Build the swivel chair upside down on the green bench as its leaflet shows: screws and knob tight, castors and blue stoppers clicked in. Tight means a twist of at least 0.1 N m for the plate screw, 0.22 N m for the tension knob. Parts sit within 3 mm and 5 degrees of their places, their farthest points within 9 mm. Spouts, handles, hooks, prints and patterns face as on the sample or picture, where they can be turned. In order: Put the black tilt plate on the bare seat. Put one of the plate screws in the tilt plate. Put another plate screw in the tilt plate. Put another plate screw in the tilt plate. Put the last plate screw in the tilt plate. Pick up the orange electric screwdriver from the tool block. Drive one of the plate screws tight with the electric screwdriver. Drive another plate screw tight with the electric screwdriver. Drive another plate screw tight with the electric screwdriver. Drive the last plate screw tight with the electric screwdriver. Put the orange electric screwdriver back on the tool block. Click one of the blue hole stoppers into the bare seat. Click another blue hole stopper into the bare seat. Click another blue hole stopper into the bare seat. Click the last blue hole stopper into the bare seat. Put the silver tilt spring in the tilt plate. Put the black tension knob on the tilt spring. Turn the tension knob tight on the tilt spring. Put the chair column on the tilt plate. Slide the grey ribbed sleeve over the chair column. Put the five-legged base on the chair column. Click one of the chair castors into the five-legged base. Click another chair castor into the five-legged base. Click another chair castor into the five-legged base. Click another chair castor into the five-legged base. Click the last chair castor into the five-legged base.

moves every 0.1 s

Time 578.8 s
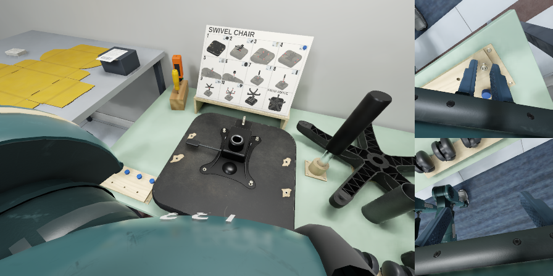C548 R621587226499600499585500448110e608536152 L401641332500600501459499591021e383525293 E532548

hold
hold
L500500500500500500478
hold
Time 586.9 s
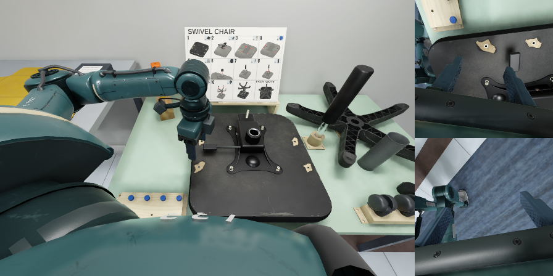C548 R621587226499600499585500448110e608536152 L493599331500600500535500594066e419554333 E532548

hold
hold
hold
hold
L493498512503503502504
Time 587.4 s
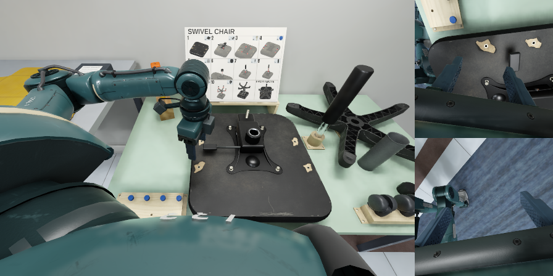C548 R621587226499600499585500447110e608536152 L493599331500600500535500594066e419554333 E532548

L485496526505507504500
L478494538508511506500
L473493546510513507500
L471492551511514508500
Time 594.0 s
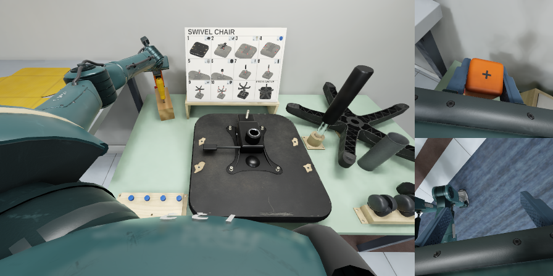C548 R621587226499600499585500448110e608536152 L439599454477558578596500528042e435555339 E532548

hold
hold
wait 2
L500492500
L500482500
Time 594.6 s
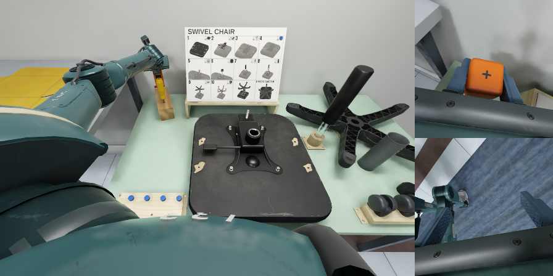C548 R621587226499600499585500448110e608536152 L439598454477558578596500528042e435554339 E532548

L500473500
L500468499
L500468499
L497468499
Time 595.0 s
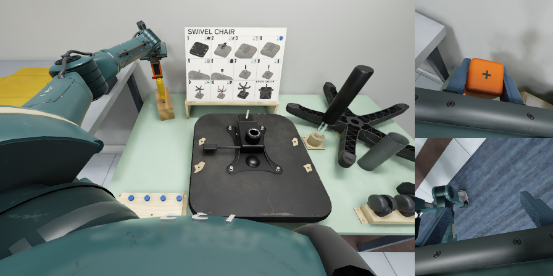C548 R621587226499600499585500447110e608536152 L439585454477558578596500528042e431549339 E532548

L486469494
L474469487
L466473476
L468479466
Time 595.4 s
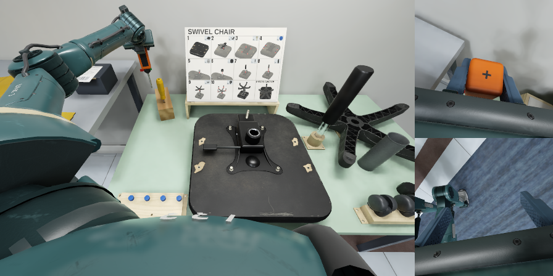C548 R621587226499600499585500448110e608536152 L428573446477558578596500528042e418545334 E532548

L480484457
L493487451
L504489448500502500500
L512491448500504500500
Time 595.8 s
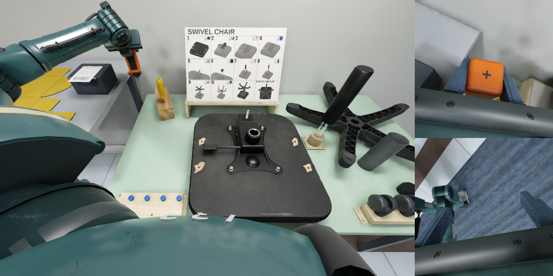C548 R621587226499600499585500447110e608536152 L426567425479558579597500526042e399541320 E532548

L521494451499507500500
L529496455499512499500
L535498460500516499500
L538499464500518500500
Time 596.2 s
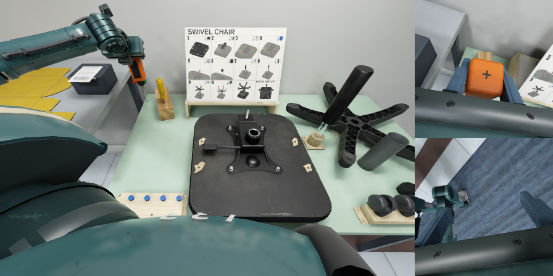C548 R621587226499600499585500448110e608536152 L438565407494558581600500507042e390537309 E532548

L539500467500519500500e491497487
L539500467500519500500e493499489
L539500467500519500500e494499489
L539500467500519499500
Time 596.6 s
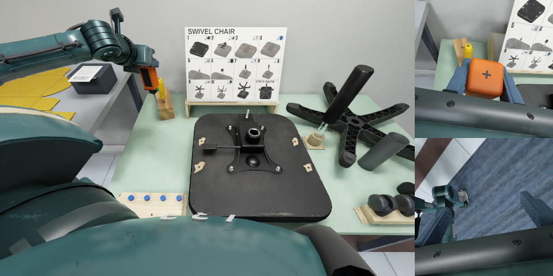C548 R621587226499600499585500448110e608536152 L455565392517558580598500479042e386535303 E532548

L539500466500519500500
L539499466500519500500
L539499466499519500500
L537500466499519500500
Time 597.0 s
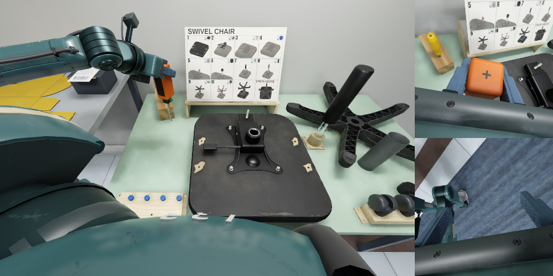C548 R621587226499600499585500448110e608536152 L471565378538558572588500453042e385534301 E532548

L538500466500519500500
L538499465500519499500
L538499465500519500500
L536500465500519500500
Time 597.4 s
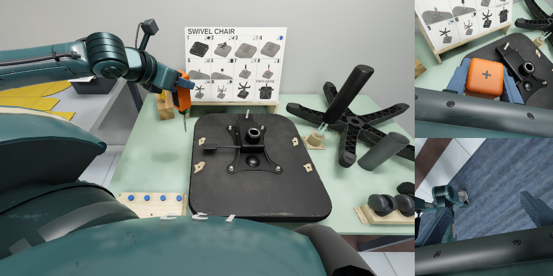C548 R621587226499600499585500448110e608536152 L488565362557558558571501430042e386535303 E532548

L536500465500519500500
L536499464500519500500
L537499464500519500500
L536499464500518499500
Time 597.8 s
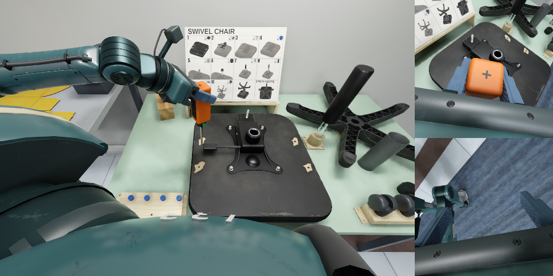C548 R621587226499600499585500448110e608536152 L504565347571558540549501413042e390537310 E532548

L535500464500519499500
L534500465500518500500e520506525
L532504470500515500500e524505526
L529509477500512500500
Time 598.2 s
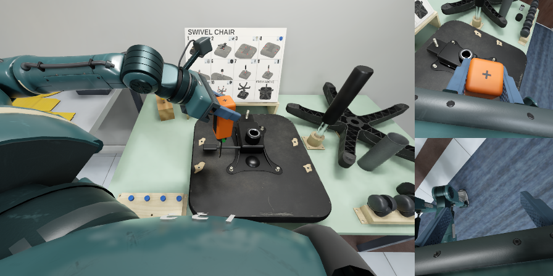C548 R621587226499600499585500448110e608536152 L518567333579558521526501403042e399540320 E532548

L524514487500507500500
L519516494500503500500
L514516498
L510513499
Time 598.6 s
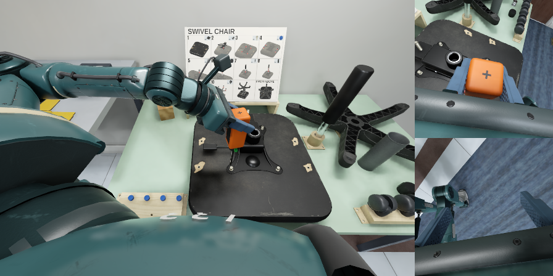C548 R621587226499600499585500448110e608536152 L526574330580558518521501402042e407545327 E532548

L505507500
L502502500
hold
hold
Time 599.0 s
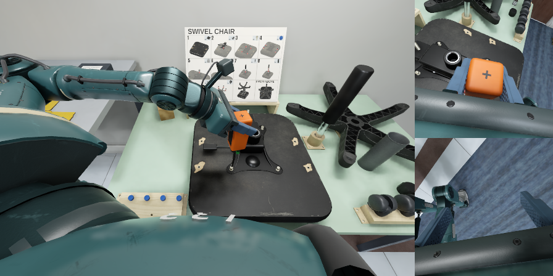C548 R621587226499600499585500448110e608536152 L527575330580558518521501402042e409546328 E532548

L499501501
L499503501
L499505501
L499507500
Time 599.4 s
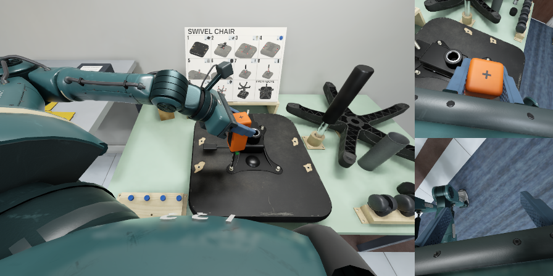C548 R621587226499600499585500448110e608536152 L527577331580558518521501402042e409546328 E532548

L500507500
L500508499500500501500
hold
hold
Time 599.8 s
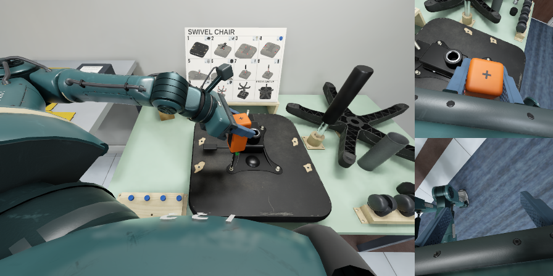C548 R621587226499600499585500448110e608536153 L527578331580558518521502402042e409547328 E532548

L499509501
hold
hold
hold
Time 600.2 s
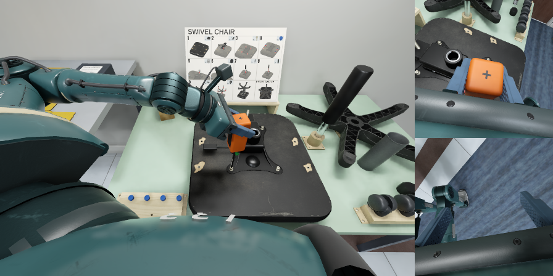C548 R621587226499600499585501448110e608536153 L527578331580557518521502402042e409547328 E532548

hold
hold
hold
L500508500
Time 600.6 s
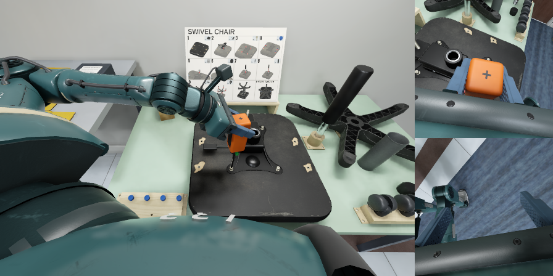C548 R621587226499600499585500448110e608536153 L527578331580558518521501402042e409547328 E532548

L500508500
hold
hold
L500508501
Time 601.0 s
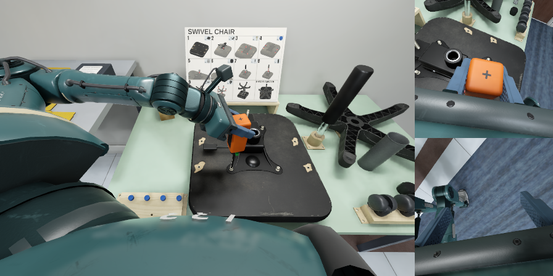C548 R621587226499600499585500448110e608536153 L527578331580558518521502402042e409547328 E532548

hold
hold
hold
L499508500
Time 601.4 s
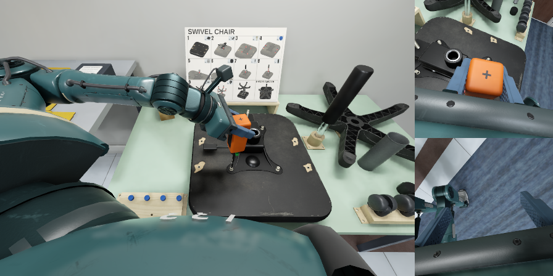C548 R621587226499600499585500448110e608536153 L527578331580558518521501402042e409547328 E532548

hold
hold
hold
hold
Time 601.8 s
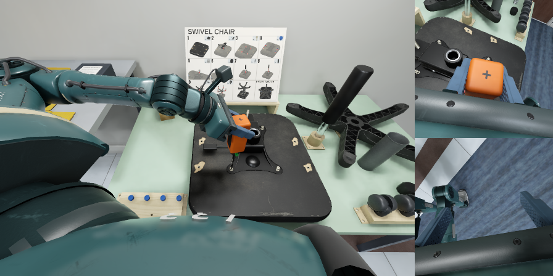C548 R621587226499600499585500448110e608536153 L527579331580558518521502402042e409547328 E532548

hold
hold
L500507501
hold
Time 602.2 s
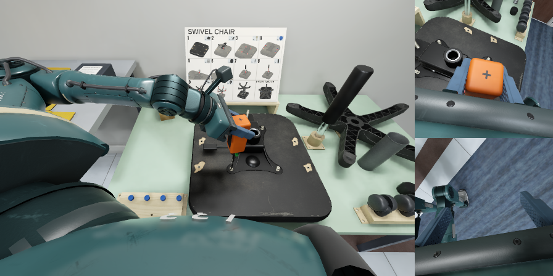C548 R621587226499600499585500448110e608536153 L527579331580558518521501402042e409547328 E532548

L500507500
hold
hold
hold
